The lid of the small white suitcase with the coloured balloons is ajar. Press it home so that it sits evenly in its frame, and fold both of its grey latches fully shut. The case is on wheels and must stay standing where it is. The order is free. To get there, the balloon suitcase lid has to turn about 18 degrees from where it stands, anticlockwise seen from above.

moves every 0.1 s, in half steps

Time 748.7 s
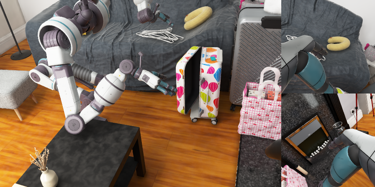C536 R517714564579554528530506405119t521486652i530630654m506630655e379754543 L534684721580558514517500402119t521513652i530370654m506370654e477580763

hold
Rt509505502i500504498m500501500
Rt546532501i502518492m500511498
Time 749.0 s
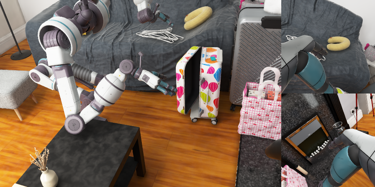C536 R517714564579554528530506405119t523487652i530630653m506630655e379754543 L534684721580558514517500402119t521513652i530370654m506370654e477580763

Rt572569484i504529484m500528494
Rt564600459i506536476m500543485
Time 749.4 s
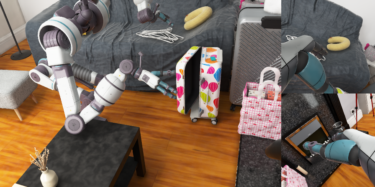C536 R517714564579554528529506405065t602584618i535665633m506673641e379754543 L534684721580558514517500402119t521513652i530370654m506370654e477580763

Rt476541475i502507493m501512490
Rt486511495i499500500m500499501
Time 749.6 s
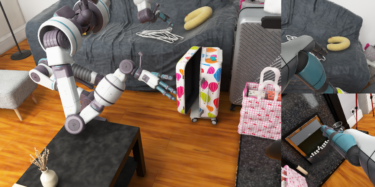C536 R517714564579554528529506405036t581623593i537672626m506687629e379754543 L534684721580558514517500402119t521513652i530370654m506370654e477580763

Rt496491508i491472521m499470520
Rt491473516i488430531m499406519
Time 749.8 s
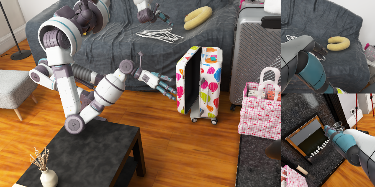C536 R517714564579554528530506405029t577623595i534665633m506679636e379754543 L534684721580558514517500402119t521513652i530370654m506370654e477580763

Rt477456515i491403524m501378475
Rt462446502i497421507m503405448
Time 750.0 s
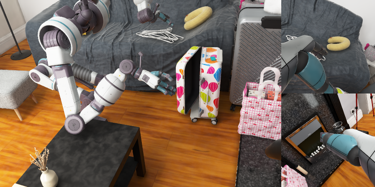C536 R517714564579554528530507405000t568602608i525605659m506596649e379754543 L534684721580558514517500402119t521513652i530370654m506370654e477580763

Rt464455495i500460497m502458450
Rt475471491i500488497
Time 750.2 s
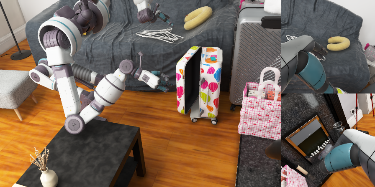C536 R517714564579554528530506405000t545569607i526563655m508557603e379754543 L534684721580558514517500402119t521513652i530370654m506370654e477580763

Rt489488495i500498499m501497492
Rt488490495i499503500m501499493
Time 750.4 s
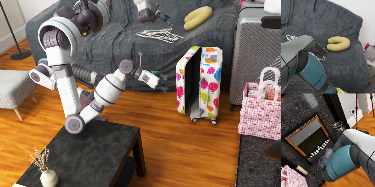C536 R517714564579554528530506405000t544563606i527554652m508554599e379754543 L534684721580558514517500402119t521513652i530370654m506370654e477580763

R504504504498498500500t488494495i499504499 L498506500496496500500
R513510511494494500500t488491498m500500497 L496512498492488498500
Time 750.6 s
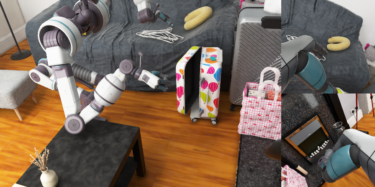C536 R517714564579554528530506405000t544562606i527550650m509554594e379754543 L534684721580558514518499402119t521513652i530370654m506370654e478580763

R521518521490488501500t489493496i498507500 L494524496486478497500
R530526528488484501500t491493496i497512502 L492532496482472495500
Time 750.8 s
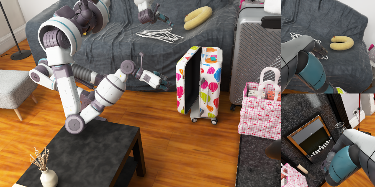C536 R519716566578555529533503406000t534556604i527556650m509554593e380753542 L533686721580558517525495403119t521513652i530370654m506370654e480582763

R534530532486482501500t496497497i498505501e507492486 L490538497478468495500
R534528534486482501500i498508503e509490483 L490538497478466493500
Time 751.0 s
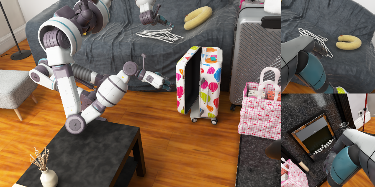C536 R522719570576557531539499408000t532554603i526561651m509554593e381753541 L532690721579558522535487407119t521514652i530370654m506370654e483586763

R534528532484480499500t498500498i499502502 L490538497476466495500
R534530532486480499500i500497501 L490536497476466495500
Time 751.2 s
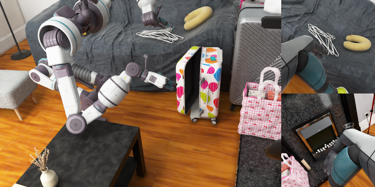C536 R526722573574559533545494411000t530553601i525565653m509554593e382751540 L531694720577558527546479414119t521514652i530370654m506370654e486590763

R534530534486480501500i500496500 L488536497476466495500
R534528536486482501500 L490536495476466495500e511538517
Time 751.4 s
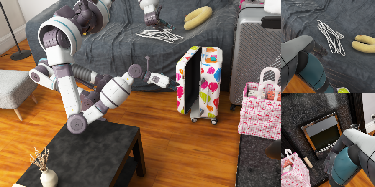C536 R529725576571561535551489415000t530554601i526561653m509554593e383751539 L529697720575558531555470422119t521514652i530370654m506370654e487593764

R534530534484482501500i500501501 L490538497476468495500e505540524
R534528534484480499500t500501499i500500501 L490538499476468495500e503538522
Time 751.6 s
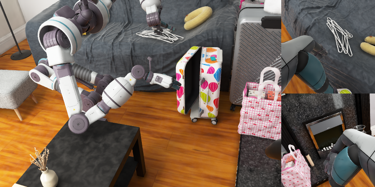C536 R532728580569563535556485419000t530554601i526561653m509554593e386750538 L528701720572560535563463432119t521514652i530370654m506370654e488597766

R534528534486480501500 L490536497478468495500e503534520
R534528534486480501500i500497499 L490536497478466495500
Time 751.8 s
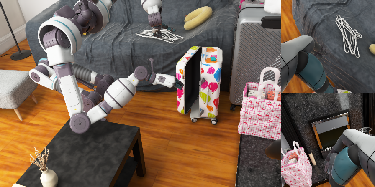C536 R536731584566566537562481424000t530554600i526562654m509554593e388749537 L527705720569561538570457443119t521514652i530370654m506370654e488600768

R534530534486480501500e527486486 L490538497476466495500
R534530534486480499500e529484486 L490536499476466493500
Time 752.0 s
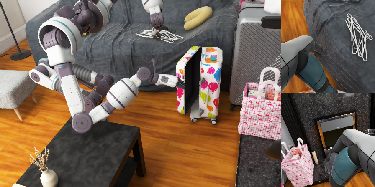C536 R539735587563568537567477429000t530555600i526559653m509554593e391748536 L526709720566563542575451455119t521514652i530370654m506370654e488604770

R536528534486482499500 L492536496476466493500
R534530534484482501500i500499500 L492536496476468495500
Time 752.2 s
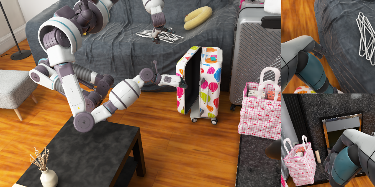C536 R543738591561570538571473435000t530555600i526559653m509554593e394746535 L525713719562565544578446469119t521514652i530370654m506370654e488607773

R534528534484480501500i500501500 L490536499476468495500
R534528534486480501500i500500501 L490536499476468493500
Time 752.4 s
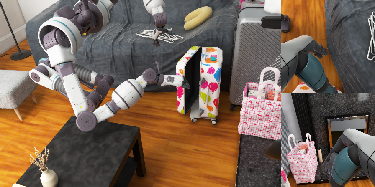C536 R546741594558572537575470441000t530555600i526560654m509554593e398745535 L524717719558567546580443483119t521514652i530370654m506370654e486610776

R536528534486480501500e538482494 L490536497476466493500
R536530536486482501500e540480494 L492536496476466495500
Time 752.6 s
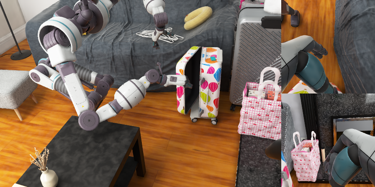C536 R550744598555574538579468448000t530555600i526559653m509554593e402744535 L522721719554570547580440497119t521514652i530370654m506370654e485614780

R534530534486482501500i500499500 L494536496474468495500
R534528534486480501500i500500501 L494536496474468493500
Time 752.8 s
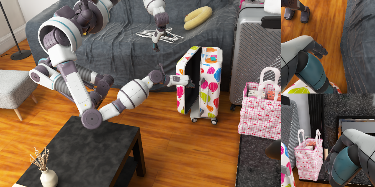C536 R553747601553577537582465455000t530555600i526560653m509554593e406742534 L522724718550573547578439512119t521514652i530370654m506370654e482618783

R534528534484480501500 L492536498476466493500
R534528534484482501500 L494536496476466495500
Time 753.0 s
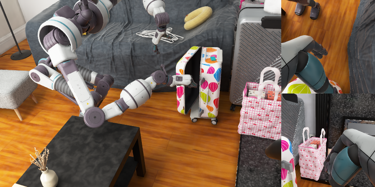C536 R556750605550579536585463463000t530554600i526560654m509554593e410740534 L521728718546575546574438526119t521514652i530370654m506370654e479622787

R534530536486482501500 L496538496476468495500
R534528536486480501500 L496538496476468493500
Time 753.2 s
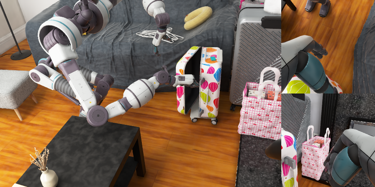C536 R560753608547581535587462470000t530554600i526560654m509554593e414738535 L520732717542579545569440540119t521514652i530370654m506370654e476626791

R534528534484480501500e548472499 L496538496476468493500
R534528534484482499500e550470501 L496536496476466493500
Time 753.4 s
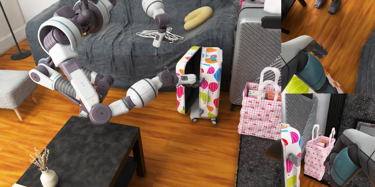C536 R563756612545583534589461478000t530554600i526560654m509554593e419735536 L519736717539581544562442552119t521514652i530370654m506370654e473631795

R532526532486482501500e546474505 L498536496476466493500
R530524530488484501500e542478508 L498536494476468493500
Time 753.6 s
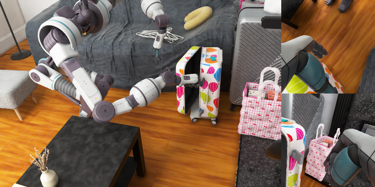C536 R566759615543585532590460486000t530554600i526560654m509554593e424733536 L519740716535584541554446564119t521514652i530370654m506370654e469636798

R523520523490486501500 L498538494476468493500
R517516519492490500500 L498538494476468493500
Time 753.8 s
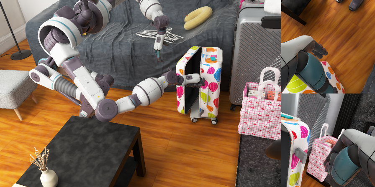C536 R569761618541586531591459492000t530554600i526560654m509554593e428731537 L519744716532586538545450574119t521514652i530370654m506370654e464641801

R511508511496494500500 L500538494476466493500
L500536494476466493500
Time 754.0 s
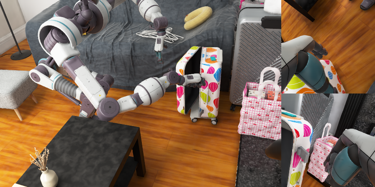C536 R570762619540587530591459495000t530554600i526560654m509554593e430730537 L518748715530589535534456583119t521514652i530370654m506370654e460645804

L500536492476466493500
L502536492475468491500
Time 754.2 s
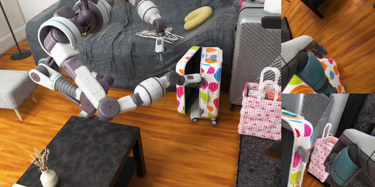C536 R570763619540587530591459495000t530554600i526560654m509554593e430730537 L518752714527591531523462590119t521514652i530370654m506370654e456649806

L502538492475468491500
L502538492476468493500
